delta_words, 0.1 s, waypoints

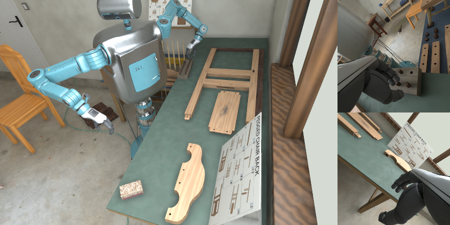R -419 730 759, 0 100 0, 92 0 -40, 64, tips 15 7 124, 21 86 125, 5 86 125. L 87 818 1628, 1 100 -1, 87 0 48, 20, tips 15 -29 125, 24 -65 126, 7 -65 125. Base. Camera 896, -8 65 75, 99 13 0

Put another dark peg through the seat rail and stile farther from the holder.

R right 1 tipaway 0 open 1t499500500i500500500m500501500 L left 11 down 11 away 9 tipaway 1 cw 4t500501500i500499500m500500500 B500500500
